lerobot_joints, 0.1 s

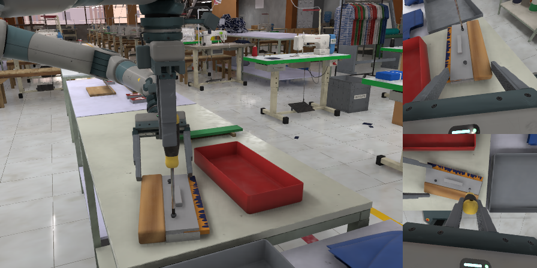R joints 109 65 -101 114 -80 92 -126, 522 -383 190, -1 0 -100, -10 -100 0, 31. L joints 73 14 -91 89 -77 42 -41, 551 -202 36, -15 -75 -64, -98 20 -1, 111. Torso joints 707. Base. Camera 384 -969 389, 31 90 -31, 94 -33 -2
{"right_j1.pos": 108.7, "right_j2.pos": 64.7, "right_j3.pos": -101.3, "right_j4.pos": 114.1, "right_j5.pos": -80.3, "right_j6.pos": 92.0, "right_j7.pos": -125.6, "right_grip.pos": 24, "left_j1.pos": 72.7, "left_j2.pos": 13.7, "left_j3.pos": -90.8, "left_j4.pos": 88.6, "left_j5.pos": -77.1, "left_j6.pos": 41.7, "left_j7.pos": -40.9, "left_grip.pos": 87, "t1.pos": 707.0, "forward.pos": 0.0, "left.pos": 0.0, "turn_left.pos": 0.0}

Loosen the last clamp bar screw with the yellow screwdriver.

{"right_j1.pos": 109.0, "right_j2.pos": 64.8, "right_j3.pos": -100.6, "right_j4.pos": 114.2, "right_j5.pos": -80.0, "right_j6.pos": 92.7, "right_j7.pos": -129.3, "right_grip.pos": 0, "left_j1.pos": 72.7, "left_j2.pos": 13.7, "left_j3.pos": -90.9, "left_j4.pos": 88.8, "left_j5.pos": -77.1, "left_j6.pos": 41.6, "left_j7.pos": -40.6, "left_grip.pos": 83, "t1.pos": 706.7, "forward.pos": 0.0, "left.pos": 0.0, "turn_left.pos": 0.0}
